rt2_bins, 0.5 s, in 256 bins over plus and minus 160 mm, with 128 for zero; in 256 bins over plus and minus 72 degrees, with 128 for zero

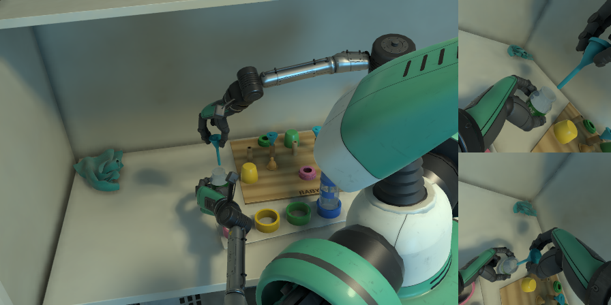R 586 -162 222, 5 -4 -100, 99 11 5, 23, tips 15 27 125, 23 65 125, 7 64 125, -10 40 64, -22 39 58. L 589 -160 71, 40 -85 -34, -90 -43 1, 45, tips 16 -13 124, 24 -72 125, 5 -73 125, -10 -42 57, -22 -41 52. Base. Camera -126 545 883, 56 -60 -57, -76 -65 -6

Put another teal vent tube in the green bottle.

0 128 129 97 125 123 128 198 128 128 128 128 128 128 128 128 128 128 128 128 128 128 128 128 128 128 128 128 128 175 128 128 128 128 128 128 128 128 128 128 128 128 128 128 128 128 128 128
